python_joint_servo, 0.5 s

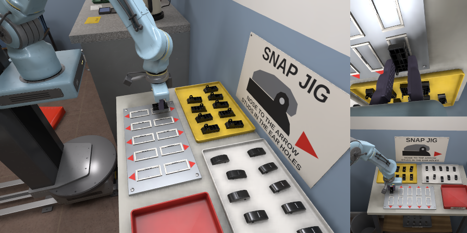R joints 34 45 -1 102 -8 38 -46, 491 -297 42, 1 0 -100, 0 100 0, 21. Torso joints 517. Camera 431 -810 442, 16 72 -68, 97 -23 -2
arm.servo_j([0.590, 0.792, -0.021, 1.780, -0.133, 0.656, -0.800])
arm.gripper.move(0.021)
torso.move(0.517)

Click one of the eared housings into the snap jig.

arm.servo_j([0.596, 0.815, -0.017, 1.781, -0.129, 0.629, -0.801])
arm.gripper.move(0.000)
